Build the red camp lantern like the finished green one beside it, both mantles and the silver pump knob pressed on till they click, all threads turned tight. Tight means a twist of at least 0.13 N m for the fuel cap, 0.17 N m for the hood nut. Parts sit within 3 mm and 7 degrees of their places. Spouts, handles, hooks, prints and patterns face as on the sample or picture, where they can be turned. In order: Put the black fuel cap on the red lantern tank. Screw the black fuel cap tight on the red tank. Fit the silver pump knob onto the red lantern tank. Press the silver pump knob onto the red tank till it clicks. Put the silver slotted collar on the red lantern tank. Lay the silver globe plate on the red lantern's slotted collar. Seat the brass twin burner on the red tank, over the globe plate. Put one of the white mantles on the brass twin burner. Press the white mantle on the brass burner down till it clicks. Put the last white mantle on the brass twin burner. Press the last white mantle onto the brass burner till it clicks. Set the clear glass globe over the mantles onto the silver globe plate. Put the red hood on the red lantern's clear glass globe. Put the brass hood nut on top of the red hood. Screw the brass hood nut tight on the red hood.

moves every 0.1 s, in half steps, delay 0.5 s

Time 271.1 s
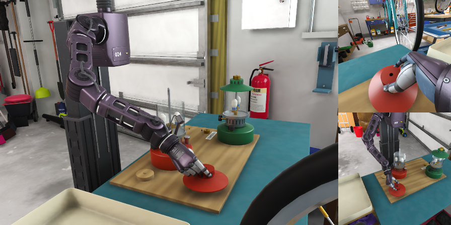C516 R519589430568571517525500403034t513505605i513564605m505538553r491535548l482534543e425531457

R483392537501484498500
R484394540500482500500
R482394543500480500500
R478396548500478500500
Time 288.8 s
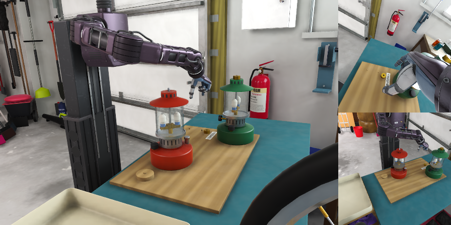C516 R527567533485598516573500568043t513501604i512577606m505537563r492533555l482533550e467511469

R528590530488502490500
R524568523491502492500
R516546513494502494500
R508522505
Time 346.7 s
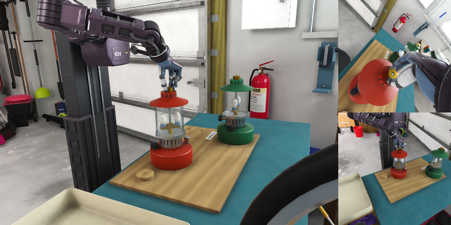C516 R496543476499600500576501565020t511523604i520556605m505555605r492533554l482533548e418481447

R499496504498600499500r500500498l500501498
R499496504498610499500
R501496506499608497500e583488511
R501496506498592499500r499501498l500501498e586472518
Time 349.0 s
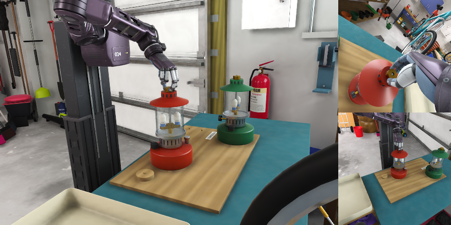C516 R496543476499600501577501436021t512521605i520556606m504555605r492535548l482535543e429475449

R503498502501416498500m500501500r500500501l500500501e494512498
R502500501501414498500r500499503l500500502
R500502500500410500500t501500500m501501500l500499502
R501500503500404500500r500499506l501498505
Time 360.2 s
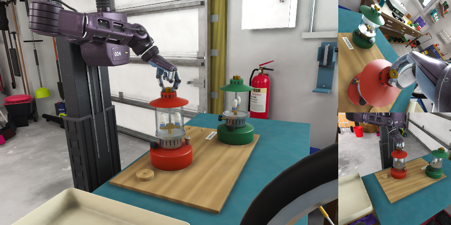C516 R495543476501600500599499483018t508524603i521554605m505555605r492536547l482535543e415486446

hold
hold
R501508503502506501500t515530487
R499508502502512501500
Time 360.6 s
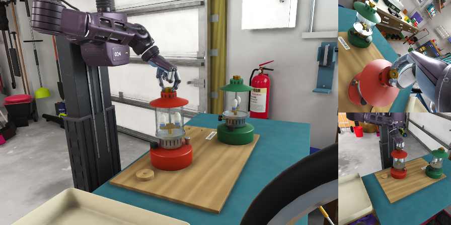C516 R495543476500600500597500476018t507524603i521553604m505555605r492536547l482535543e417485446

R499508502500514500500t516530487i497485495
R501508503500514500500
Rt517530486
R502500501500496500500
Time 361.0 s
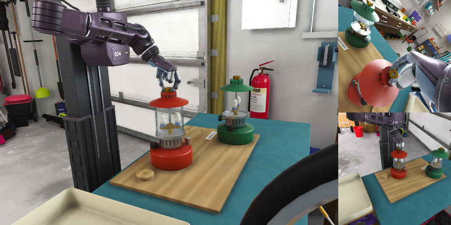C516 R495543476500600500596500474018t508524604i521553605m506555605r492536547l482535543e417485446

hold
Rt509529487i496485494m498484493
Rt504528488
hold
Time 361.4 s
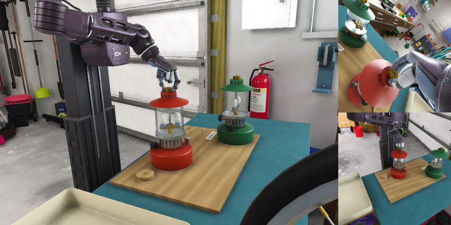C516 R495543476501600499595499468018t509523604i521553605m506556605r492536547l482535543e418485446

hold
Rt502516495i499492497m500492497
Rt501502500i500499500m500499500
Rt501498500i500502500m500502500
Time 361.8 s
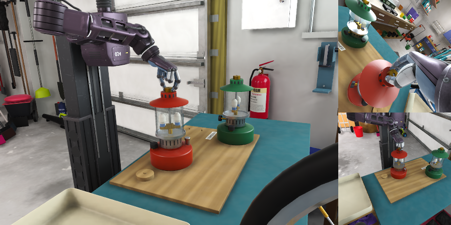C516 R496543476501600499596499471016t520525604i519553605m505554605r492536547l482535543e417485446

Rt501497500i500504500m500504500
R499500502t499493500i500508500m500507500r500500501l500500501
Rt495492500i500508500m501507500
Rt493492500m501504500r500498505l500498504
Rt492494500i500502500r500499503l500499503
Rt496499500r500498504
Rt499501500r500499503l500500501
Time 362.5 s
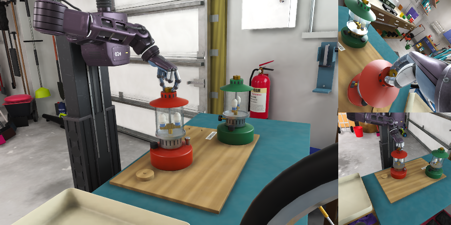C516 R496543476501600500595499470024t520521604i519558605m504559605r492536547l482535543e417485446

Rt501502500l500500501
Rr500500503l501499503
hold
R501498503t500495500i500505500m500506500
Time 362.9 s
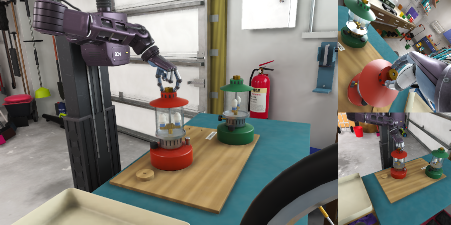C516 R496543476501600500595499470037t512513604i520563605m505563605r492534552l482533547e417485446

R501488503t500483500i500517500m500518500
R501474503i500517500
R499470502508506498500
R497472501515512495500
R498482499522516493500
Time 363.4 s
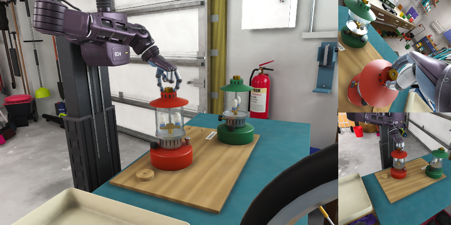C516 R496543476501600500595499470035t512515604i520563605m505563605r492533555l482532550e417485446

R498494499525518490500
R494496491528518490500
R487492480528518487500
R475484458526520486500
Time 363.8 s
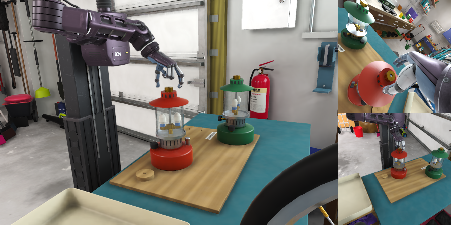C516 R496538476502600505594499466069t512499604i520581605m505580605r492533556l482532550e415484447

R465478441526520486500
R462474430523520486500
R462474430522520485500
R471480445518516488500
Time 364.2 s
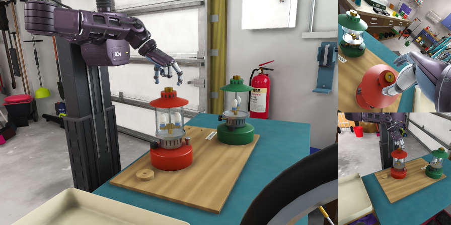C516 R495536474511597522589500455070t512498604i520581605m505581605r492533556l482532550e407486447

R481486464513512492500
R492492480
hold
R502500501500500500500
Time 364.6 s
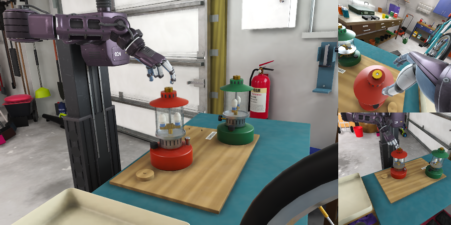C516 R488532463523591534583500444070t512498604i520581605m505581605r492533556l482532550e390491450

hold
R501500503
hold
hold
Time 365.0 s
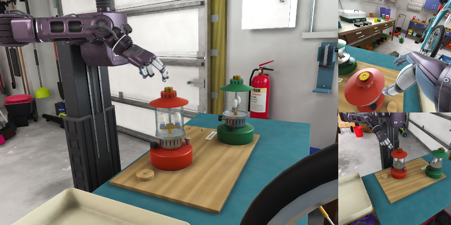C516 R485529456530587539579500438070t512498604i520581605m505581605r492533556l482532550e385492452

hold
hold
hold
hold
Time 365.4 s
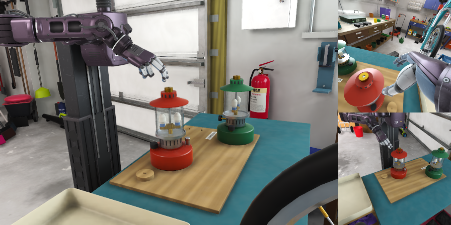C516 R485530456531587539579500438070t512498604i520581605m505581605r492533556l482532550e385492452

hold
hold
hold
hold
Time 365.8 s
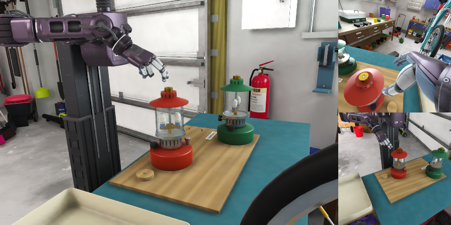C516 R485530456531587539579500438070t512498604i520581605m505581605r492533556l482532550e385492452

done
